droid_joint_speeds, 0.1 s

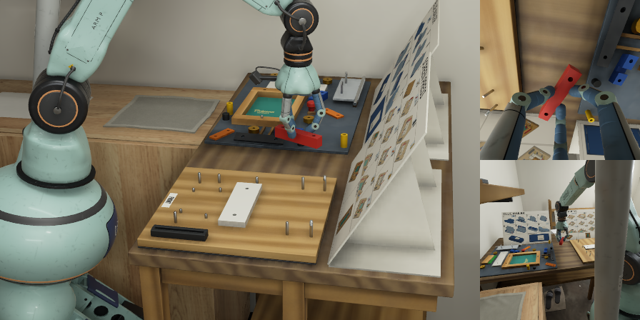R joints 1 16 100 1 54 -47, 458 -9 86, -1 1 -100, 70 71 0, 27, tips 0 -18 149, 20 13 146, -20 13 147. Torso joints 207. Base. Camera 150 -1589 766, 10 90 -42, 99 -13 -3

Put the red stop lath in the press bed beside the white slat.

[0.45, -0.45, 0.72, 0.06, -0.31, -1.17, 0.91, 0.000, 0.000, 0.000, 0.000, 0.000, 0.000, 0.000, 0.000, 0.000, 0.000, 0.000, 0.000, 0.00]
